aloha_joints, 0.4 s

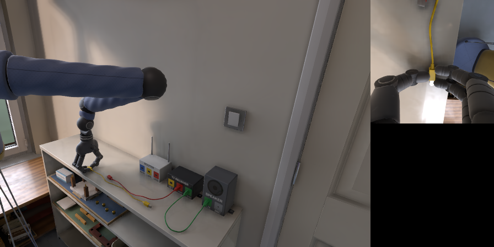R joints 88 26 -117 128 -67 -18 1, 492 -54 6, -1 4 -100, -99 -13 0, 7, tips 0 -16 157, 15 14 159, -15 14 159. Torso joints 746. Camera 112 -1080 652, 69 64 -34, 69 -72 6
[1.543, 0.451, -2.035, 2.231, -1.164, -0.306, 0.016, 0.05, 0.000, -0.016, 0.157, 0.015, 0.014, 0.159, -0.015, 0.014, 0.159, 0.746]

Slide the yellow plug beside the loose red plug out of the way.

[1.550, 0.438, -2.041, 2.229, -1.155, -0.304, 0.026, 0.00, 0.000, 0.005, 0.143, 0.015, -0.005, 0.149, -0.015, -0.005, 0.148, 0.744]
